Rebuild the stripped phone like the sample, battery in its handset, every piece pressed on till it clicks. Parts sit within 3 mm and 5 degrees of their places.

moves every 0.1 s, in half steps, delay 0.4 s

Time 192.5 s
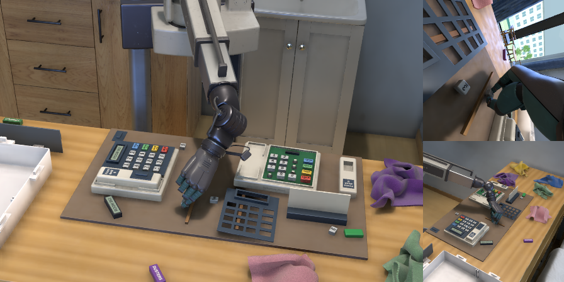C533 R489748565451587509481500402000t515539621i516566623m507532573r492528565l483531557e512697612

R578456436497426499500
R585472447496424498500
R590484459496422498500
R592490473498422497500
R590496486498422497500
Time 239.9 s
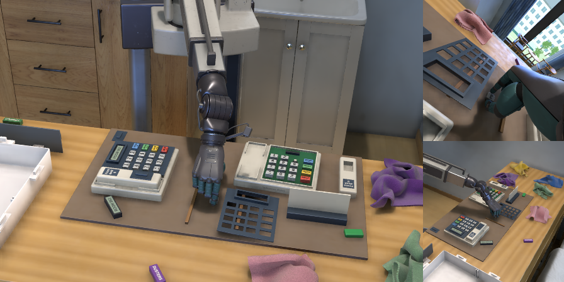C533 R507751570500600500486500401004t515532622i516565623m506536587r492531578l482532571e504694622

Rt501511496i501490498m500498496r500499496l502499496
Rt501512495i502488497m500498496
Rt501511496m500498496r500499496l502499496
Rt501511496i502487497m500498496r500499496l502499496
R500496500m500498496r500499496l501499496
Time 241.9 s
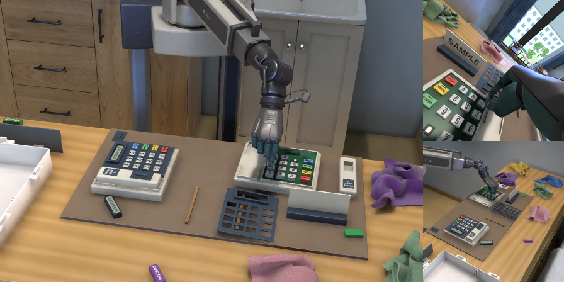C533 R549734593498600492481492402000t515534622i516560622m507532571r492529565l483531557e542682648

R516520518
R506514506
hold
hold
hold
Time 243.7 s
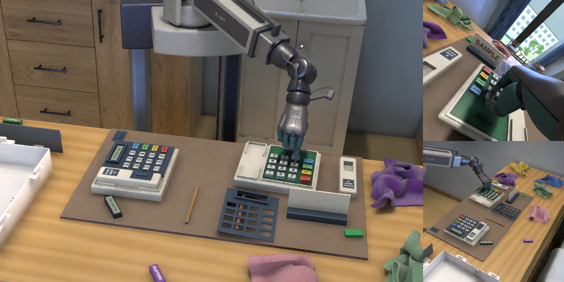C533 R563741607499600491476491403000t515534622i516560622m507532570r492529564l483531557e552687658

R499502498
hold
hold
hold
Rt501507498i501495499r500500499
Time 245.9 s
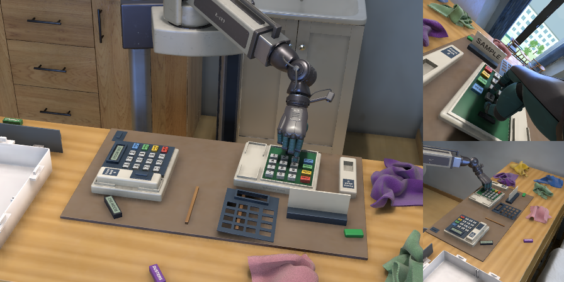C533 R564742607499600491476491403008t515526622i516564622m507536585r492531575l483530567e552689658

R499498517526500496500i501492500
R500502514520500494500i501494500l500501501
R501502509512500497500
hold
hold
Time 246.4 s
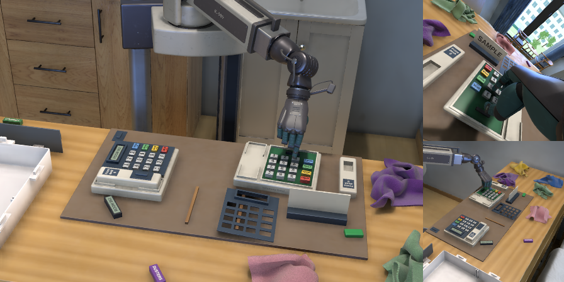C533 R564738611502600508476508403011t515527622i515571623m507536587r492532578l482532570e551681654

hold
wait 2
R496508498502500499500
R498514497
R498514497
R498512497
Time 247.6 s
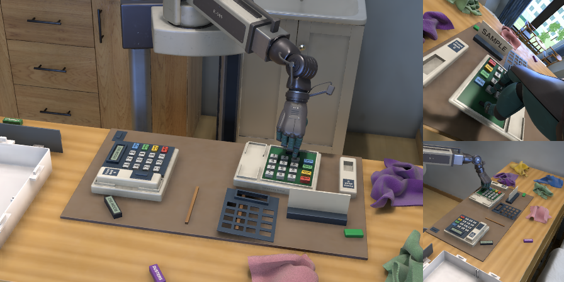C533 R564740612503599513477514404009t515527622i515568623m507536587r492532578l482532570e551682652

Ri499503500
R498516501
R498506501
R498496501i499504500
R498484501i500504500
R497474495t500499500
R491470475501488502500t500496500i500503500
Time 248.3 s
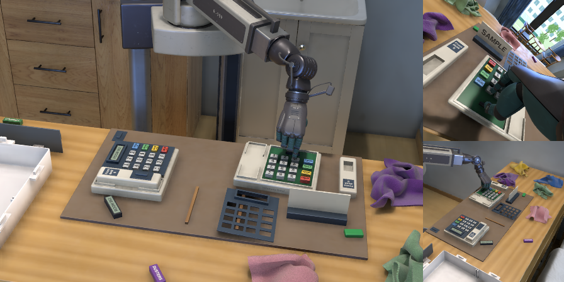C533 R564740611503599512477512404009t515527622i515566623m507536587r492532578l482532570e551683653

R483474447499474503500i500502500
R471480417498462504500i500501500
R460486395497450507500
R448490388496442505500
R438494388494438506500
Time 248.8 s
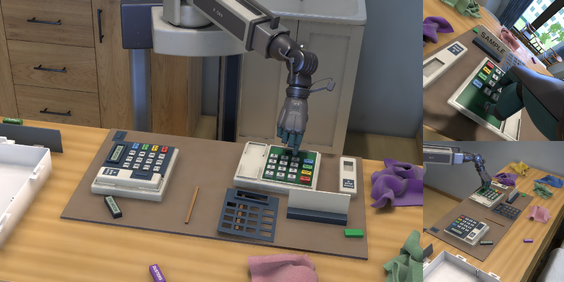C533 R563735608501599514482514403013t515525622i515571623m507536587r492532578l482532570e548677648

R427496392493438504500
R420498399493438504500
R408500407490436504500
R402502416490436504500
R393502428490436504500
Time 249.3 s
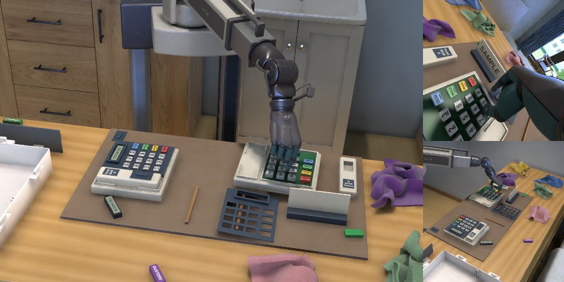C533 R552732584491599510526512404015t515524622i515572623m507536587r492532578l482532570e536676627

R386502440491438501500
R377500452491438501500
R373500464491440501500
R370502478493442500500
R369504488493444500500
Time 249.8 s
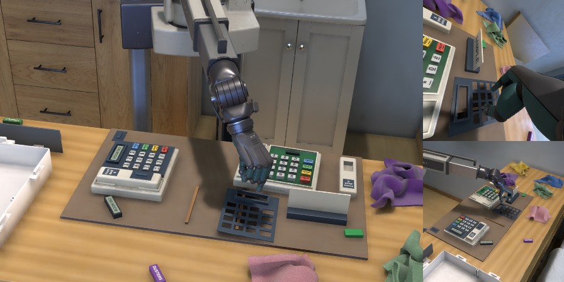C533 R527732559486599496574508434015t515524622i515572623m507536587r492532578l482532570e508677602

R370504497494448499500
R369506507494450499500
R369508514494452499500
R374510521496454498500
R378514525499458498500
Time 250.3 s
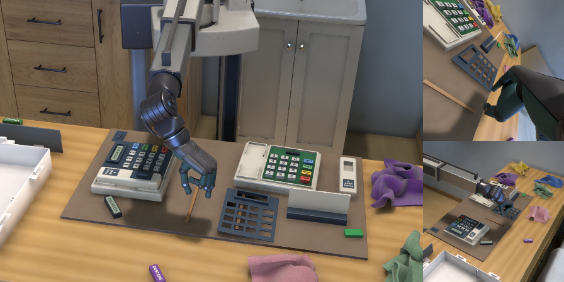C533 R493732551494598482598503482015t515524622i515572623m507536587r492532578l482532570e472678586

R387516527499462498500
R406518527498468501500
R427522523498476501500
R455526514501484502500
R477524508
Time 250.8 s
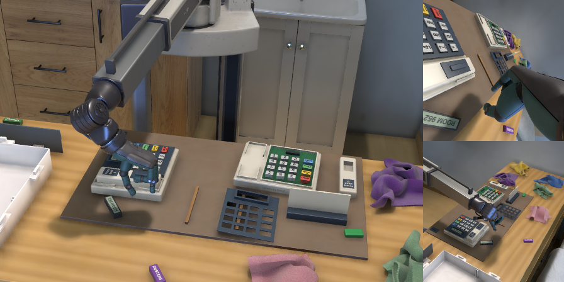C533 R459734555506597476597500525015t515524622i515572623m507536587r492532578l482532570e439681579

R492516503501496502500
hold
hold
hold
hold
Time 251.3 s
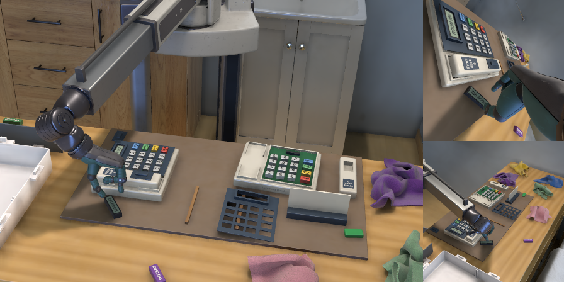C533 R442740560512597477590499544015t515524622i515572623m507536587r492532578l482532570e423687579

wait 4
R503500501
hold
hold
hold
R502510499
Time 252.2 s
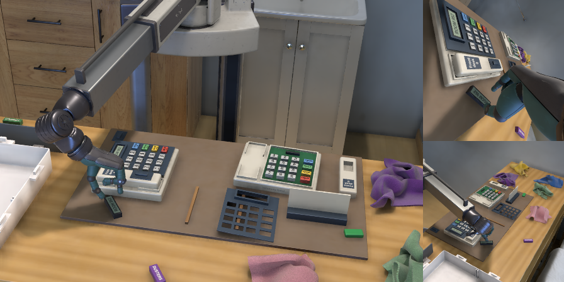C533 R442740560512597477590500544015t515524622i515572623m507536587r492532578l482532570e423687578

R502522499500502500500
R503530498
R502532499
R502530499
R500524500t500502500i500496500
R502516499t500505500i500493499
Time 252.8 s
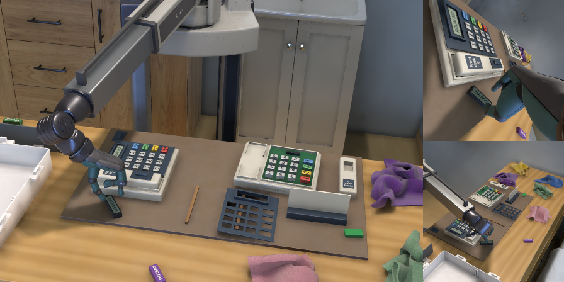C533 R443743560512597477590500544015t515524622i515572623m507536587r492532578l482532570e424691579

R500510500i500493499
Rt500504500
Rt500504500i500499500
Rt500504500i500501500
Rt500504500
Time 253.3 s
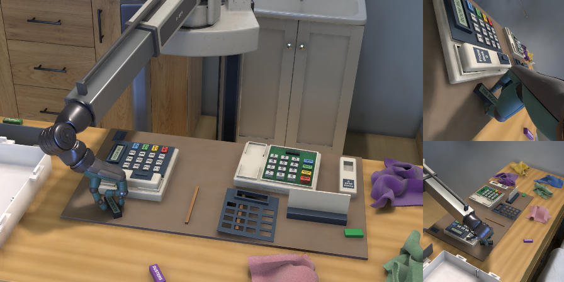C533 R443750560512597477590500544010t515527622i515567623m507536587r492532578l482532570e424696579

Rt500502499
Rt501505498i501494499m500499497r500499497l501500498
Rt501509497i501489498m500498496r500499496l501499496
Rt501509497m500498496r500499496l502499496
Rm500498496r500499496l502499496
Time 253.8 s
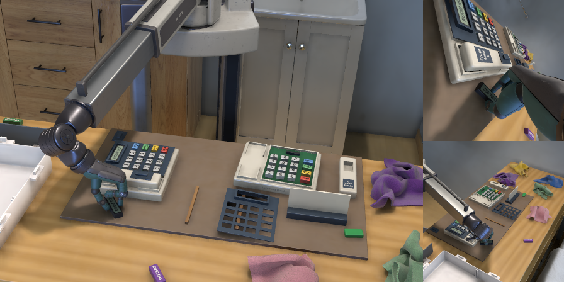C533 R443750560512597477590500544005t515531622i515566622m507536587r492532578l482532570e424696579

Rt501509497m500498496r500499496l501499496
R502496499m500499496r500499496l501499496
R503480498t501509497m500499496r500499496l501499496
R508462497500502500500m500499496r500499496l501500496
R527440490500508500500i502490498m500499496r500499496
R552426481500514500500m500499496r500499496
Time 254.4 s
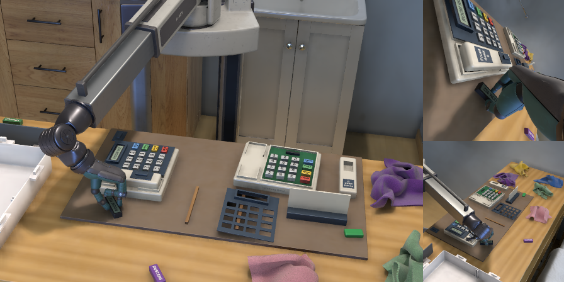C533 R443750560512597477590500544002t515532621i515565622m507533581r492530573l483531564e424696579

R583430471500522500500m500499496r500499496l500500498
R605446464500530500500
R619458463500534500500m500500497r500500496l500501499
R627470465499536498500
R630478470499540498500
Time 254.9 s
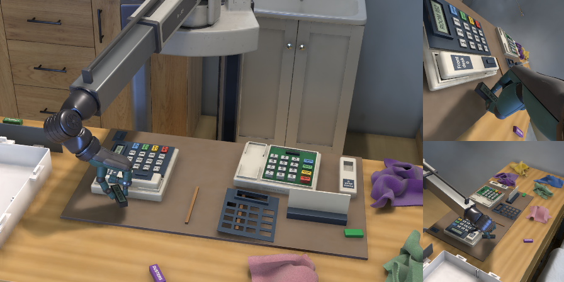C533 R449738558510597476592500539001t515532621i516565622m507532575r492529568l484530559e429685579

R630482474499542498500m500501498
R634488479499544498500
R633494487497548499500
R634498495497550499500
R633498504499552498500
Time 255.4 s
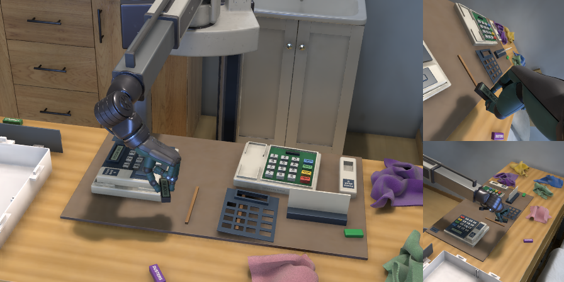C533 R483727548501597475600500504001t515532621i516565622m507532571r492529564l483531556e464675581

R632500518499556498500
R629500532498560501500
R623500552498564501500
R612500569497564499500
R598500584497564499500
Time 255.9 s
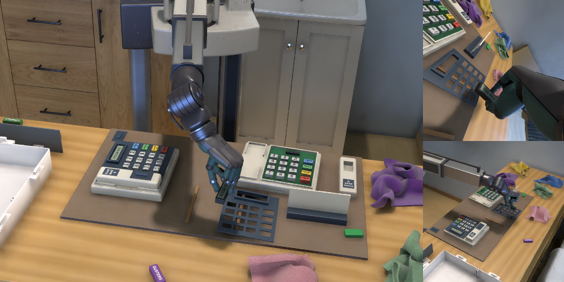C533 R515726546491597477593501464001t515532621i516565622m507533570r492529564l483531556e493674589

R585500597499566498500
R568502608499564498500
R556504614500560500500
R543508620502558499500
R532512622502556499500
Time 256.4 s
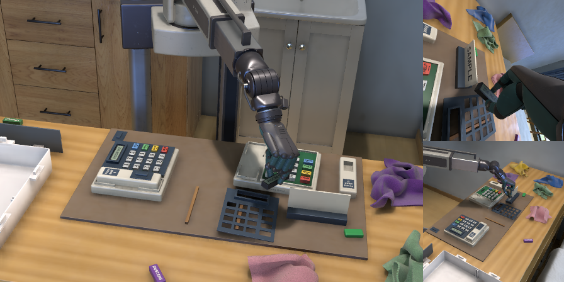C533 R546726562478596485558501419001t515532621i516565622m507533570r492529564l483531556e530674613

R521520619503552501500
R513526610503546501500
R507532590503536501500
R503538572503526501500
R501540542503516501500
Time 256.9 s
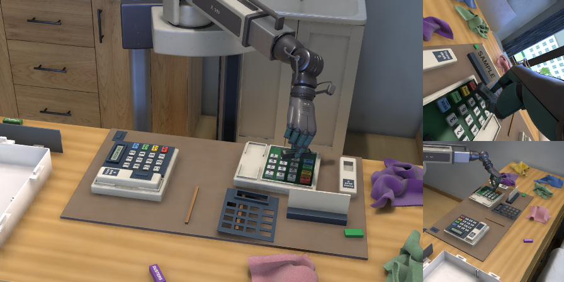C533 R561727594475597498507499400001t515532621i516564622m507533570r492529564l483531556e554675643

R499534517503508501500
R498520504
hold
hold
hold
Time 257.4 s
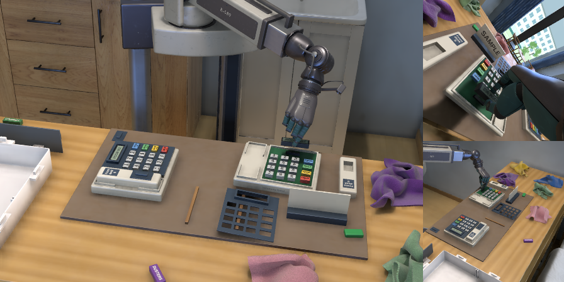C533 R564735616475597505478499402001t515532621i516564622m507533570r492529564l483531556e562682660

hold
Rt502508498
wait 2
Rt501510497
R498500497
hold
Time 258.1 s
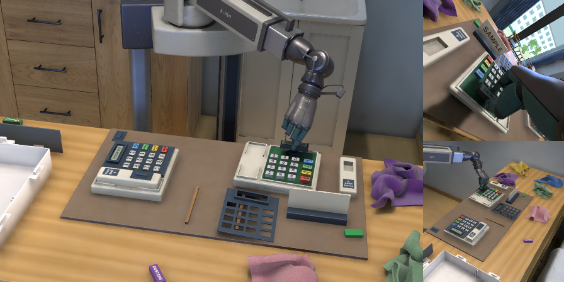C533 R563738617474596506477500403001t515532621i516564622m507533570r492529564l483531556e562684660

hold
R496500498
hold
hold
hold
R496504498498502501500
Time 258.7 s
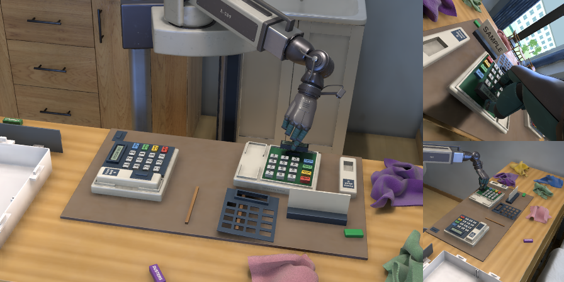C533 R563738617474596506477500403001t516532622i516564622m507533570r492529564l483531556e562684660

R496506498497502499500
R496508498497500499500
R497510499
R499510498
R499510498
R499508498
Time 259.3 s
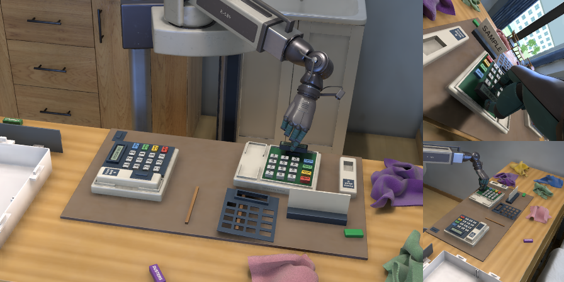C533 R563739617474597505476498403001t516532622i516564622m507533570r492529564l483531556e562685660

R499506498
R499506498
R499508498
hold
R496506498
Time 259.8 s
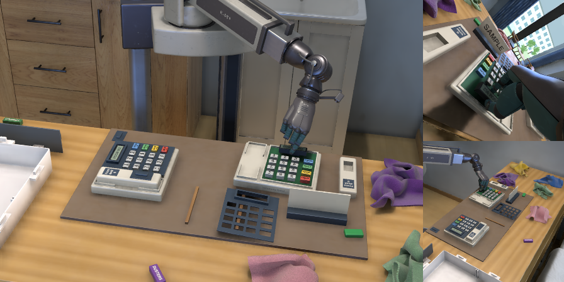C533 R563741617474597504476498403001t516532622i516564622m507533570r492529564l483531556e562687660

hold
hold
R499504498
hold
Rt502511497i501488497m500500501
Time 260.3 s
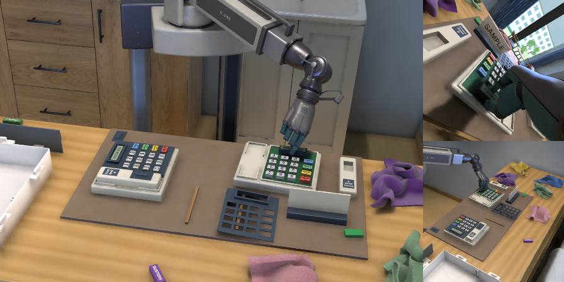C533 R563742617474597504476498403001t515532621i516564622m507533570r492529564l483531556e562688660

Rt504523491i504476492m500500503r499501500l501500503
Rt506535482i507463484m500500502
Rt506536481i506462482r499501499l500500501
Ri503461481m500500499r500500498
Ri507462482
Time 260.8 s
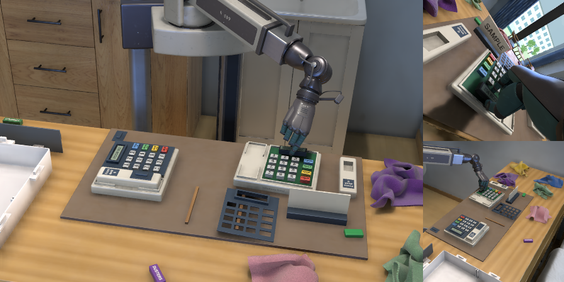C533 R563742617474597504476498403001t515532621i517564622m507533571r492529564l483531557e562688660

Rt507536480m500500498r500500498
hold
R496504498
R496508498
R497512499
R497514499
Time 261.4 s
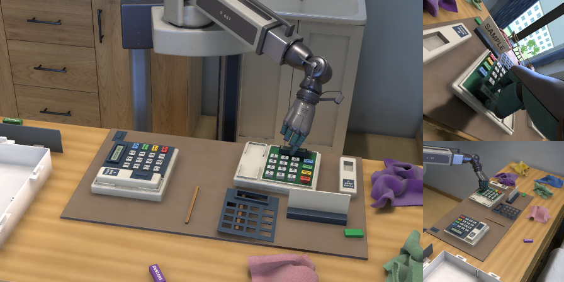C533 R563743617474597504476498403000t515533622i516563622m507533571r492529565l483531557e562688660

R496512498
Rt507534481l501500500
hold
hold
hold
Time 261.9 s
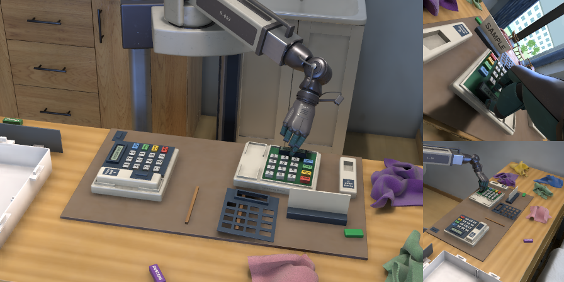C533 R563743617474597504477498403000t515534621i516564622m507533570r492529564l483531557e562689660

R499506498t507531484i507465485
R499502498t504521491i504476492
R497498499t501507498i501492498r500500499
R497498499t499500500i500501500r500500501
Rt500499500r499500500
R499498498r500500499
Rt500499500i501500500r500500499
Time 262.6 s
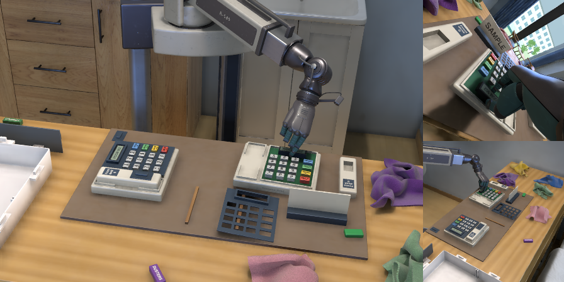C533 R563743617474597504476498403000t515534621i515565622m507533570r492529564l483531557e562688660

Rt500497500i500502500
Rt501493500i500505500m500500504r500500503l500499503
Rt501490500i499506500m500501505r499501506l499500505
Rt501490501m500500508r499501506l500500505
R497496499t501488501i500503500m499502509r499501506l500501509
R497490499t501488502m499503506r500502505l500501505
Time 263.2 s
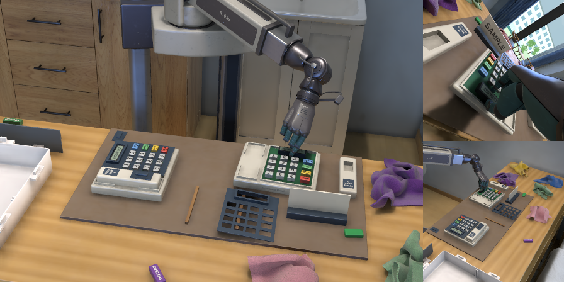C533 R563743617474597504476498403003t514532621i516568623m507533570r492529565l483531557e562688660

R497478499m500502505r500501503l500501505
R497468495i500504500m500501503r500501503l500501504
R487468473501500497500t499500500i500503500m500501503l500501502
R476476447500498496500t500501500m500501503r500500502l500501502
R460484419499498491500r500500501l500501502
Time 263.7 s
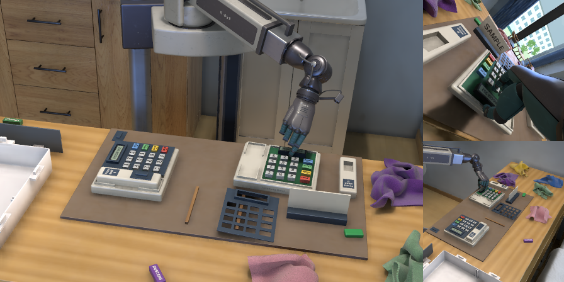C533 R563741617474597504477498403020t515519622i516574623m506535581r492531574l482531566e562687660

R445490398498496489500t500501500i499500500m500500502
R431496390498496489500m500500502
R424500392498496489500l500500501
R420502399497496488500i500499500
R419504409498496489500
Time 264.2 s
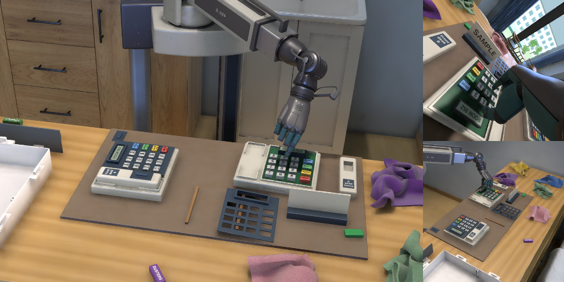C533 R555735601480598504478499402023t515518622i515577623m507536585r492531578l482533569e553681647

R428508427497496492500
R440512443497498492500
R458518463
R476520480
R490514492
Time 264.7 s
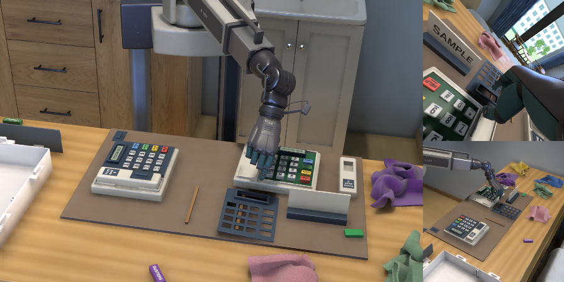C533 R537735578488599503481501402023t515518622i515576623m507536587r491532578l482532570e537681629

hold
R497500499499500498500
hold
hold
hold
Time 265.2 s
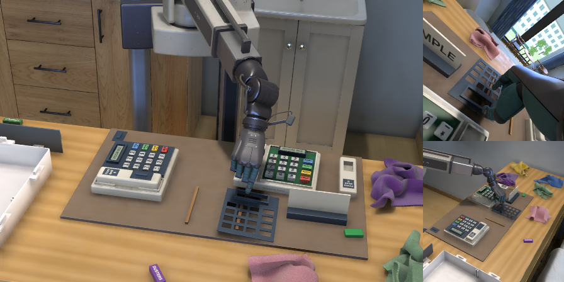C533 R530739571491600502482501402023t515518622i515576623m507536587r492532578l482532570e528684621

hold
R506510498501500502500
R511522498
R511530498503498501500
R509534499
R504532500
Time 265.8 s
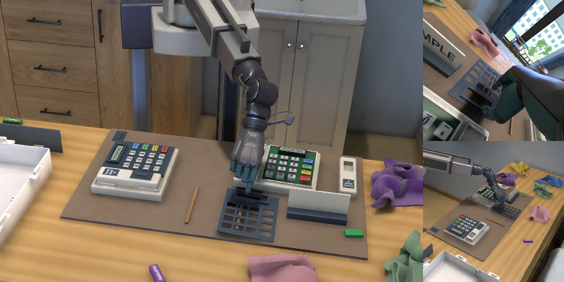C533 R529739571492600502482500402023t515518622i515576623m507536587r491532578l482532570e527684621

R499526498t500501500i500499500
R499518498t500505500i500496500
R499510498
Rt500504500
R497502499t500504500i500497500
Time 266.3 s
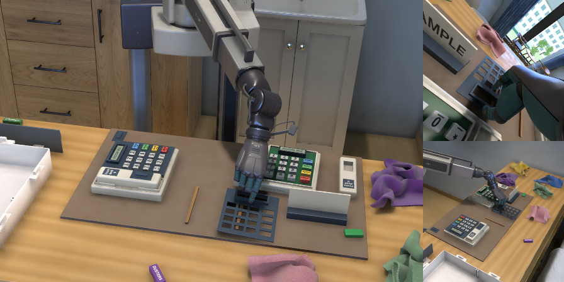C533 R532747571491600503483501401023t515518622i515576623m507536587r492532578l482532570e530690620

Rt500504500
Rt500499500i500497500
Ri500496500
Ri500496500
Ri500495500
Ri501494500
Rt500501500i500497500
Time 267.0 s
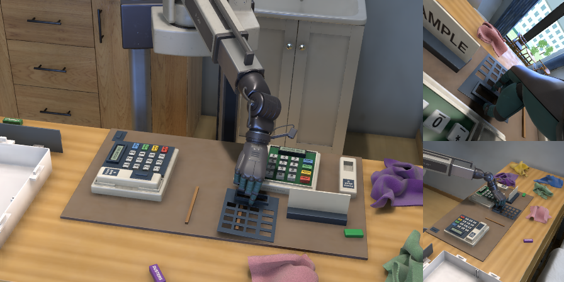C533 R532749571491600503483501401015t515524622i515572623m507536587r492532578l482532570e530692620

Rt500509498i501492499m500500499r500499499l501500500
Rt501516496i502486497m500498496r500499496l501499497
Rt502521494i503480496l502499496
Rm500498496r500499496
R499500498m500498496r500499496l502500496
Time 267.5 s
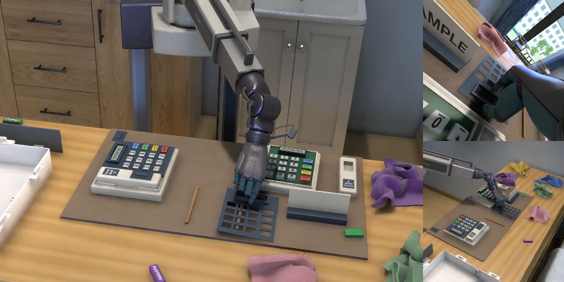C533 R532749571491600503483501401015t515522622i515569623m507536587r492531578l482532570e530692620

Ri502483496m500498496r500499496l501499496
Rm500499496r500499496l501499496
Rm500499496r500499496l501499496
Rt503522493m500499496r500499496l501500497
Rm500499496r500499496l500500497
R499498498m500499496r500499496
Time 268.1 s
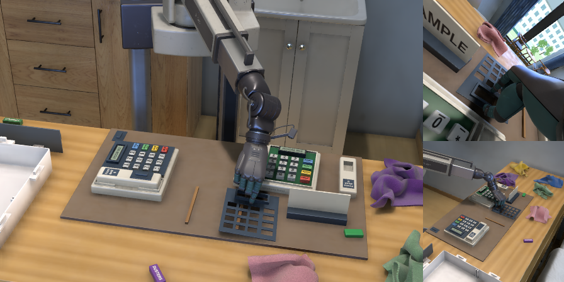C533 R532749571491600503483501402013t515521622i516566623m507533580r492530573l483531564e530692620

R497482499
R498460501m500500497r500500497l500501499
R502436503
R507416507499502498500
R517412520m500501498r500501498
R531420535499502498500
